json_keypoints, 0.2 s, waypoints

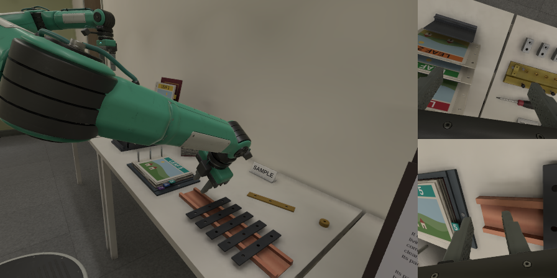R 521 -502 54, 6 54 -84, -9 -83 -54, 37. L 543 197 363, 0 0 -100, 0 100 0, 110. Base. Camera 97 -930 395, 69 66 -31, 71 -71 6
{"right": {"points": [514.1, -567.1, 155.1, 523.8, -478.4, 70.0, 518.5, -526.2, 38.8]}, "left": {"points": [543.4, 196.3, 483.5, 543.2, 261.5, 363.6, 543.2, 131.5, 363.4]}, "base": [0.0, 0.0, 0.000]}

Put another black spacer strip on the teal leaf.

{"right": {"points": [508.3, -568.8, 162.5, 515.3, -499.9, 60.3, 509.3, -553.2, 40.1]}, "left": {"points": [543.5, 196.4, 483.4, 543.4, 261.6, 363.5, 543.4, 131.6, 363.4]}, "base": [0.1, 0.0, 0.000]}
